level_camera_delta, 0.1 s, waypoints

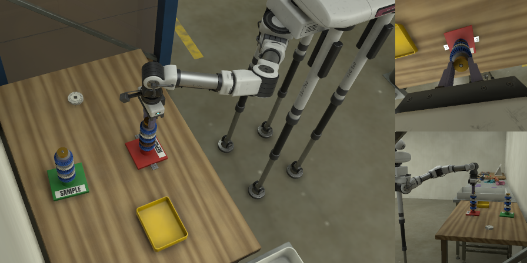R 8 1258 934, 0 100 0, -45 0 89, 31. Camera 1457, 11 81 58, 99 -14 0

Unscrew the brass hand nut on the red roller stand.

R500501500500412500494
